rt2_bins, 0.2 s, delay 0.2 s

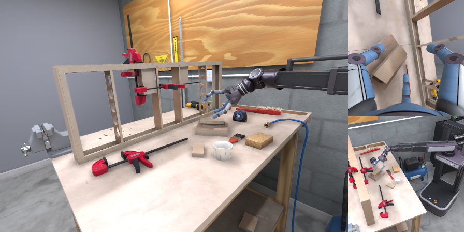R 775 -511 127, 82 4 -57, 32 -86 41, 99, tips 0 -58 147, 50 28 146, -50 29 147. Camera 666 335 330, 34 -90 -27, -94 -34 -7

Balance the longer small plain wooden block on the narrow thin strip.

0 106 143 132 129 122 128 76 128 128 128 128 128 128 128 128 128
